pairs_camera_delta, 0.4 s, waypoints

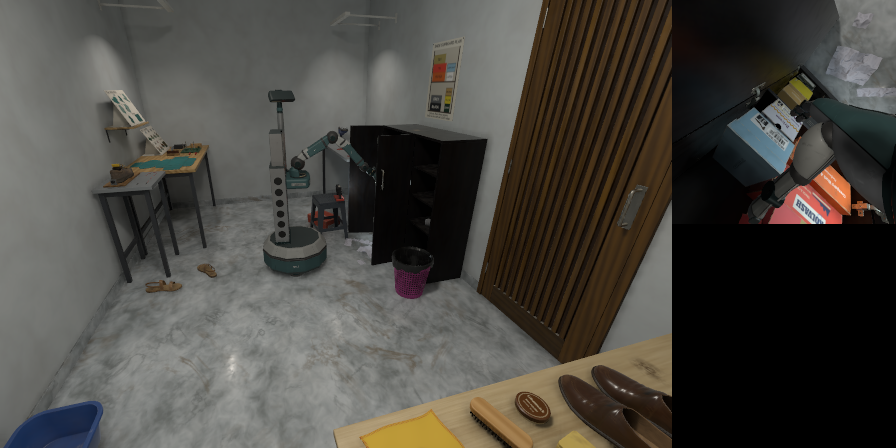R 442 -380 2589, 98 -10 18, 4 96 29, 96, tips 15 -29 113, 21 122 113, 4 122 115. Base. Camera 1460, 0 -91 -41

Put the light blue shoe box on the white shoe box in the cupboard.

position x=-50 y=-9 z=-4 rotation rx=-5.1 ry=-4.6 rz=+2.8 thumb thumb_x=+0 thumb_y=-3 thumb_z=-1 index index_x=+0 index_y=+2 index_z=-1 middle middle_x=+0 middle_y=+3 middle_z=-2 | base forward=+0 left=+0 turn_left=+0.1
